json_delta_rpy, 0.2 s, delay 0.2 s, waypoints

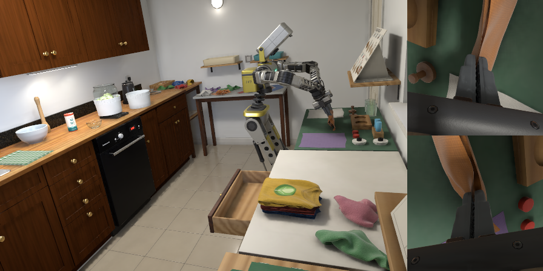R 484 -201 893, 44 4 -90, 90 -1 44, 2. L 485 -57 893, 44 -6 -90, -90 1 -44, 2. Base. Camera 567 -2294 1501, -41 86 -31, 91 39 -14

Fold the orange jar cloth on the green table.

{"right": {"position": {"x": -28.1, "y": 0.4, "z": -28.5}, "rotation": {"roll": 0.0, "pitch": -6.5, "yaw": 0.0}, "grip": 0.00}, "left": {"position": {"x": -27.1, "y": -0.3, "z": -28.5}, "rotation": {"roll": -0.3, "pitch": -6.5, "yaw": 0.0}, "grip": 0.00}, "base": {"forward": -0.1, "left": 0.0, "turn_left": 0.0}}
